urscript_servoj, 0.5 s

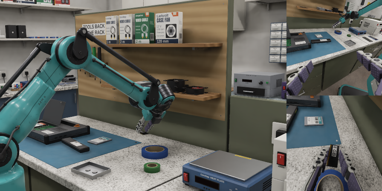R joints 51 44 122 46 81 99, 585 -582 95, 65 33 -69, 45 -89 -1, 29. L joints 25 15 139 70 104 107, 442 110 200, 16 -93 -33, -89 -28 36, 116. Torso joints 93. Camera -830 -598 471, 99 1 -16, 1 -100 -1
servoj([0.8979, 0.7617, 2.1229, 0.8032, 1.4223, 1.7200]) # right
rq_move(192) # right
servoj([0.4330, 0.2587, 2.4175, 1.2261, 1.8223, 1.8703]) # left
rq_move(0) # left
set_torso([0.093])

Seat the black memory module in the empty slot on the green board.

servoj([0.6854, 0.6741, 2.1694, 0.7791, 1.3299, 1.8184]) # right
rq_move(255) # right
servoj([0.4328, 0.2579, 2.4174, 1.2264, 1.8221, 1.8702]) # left
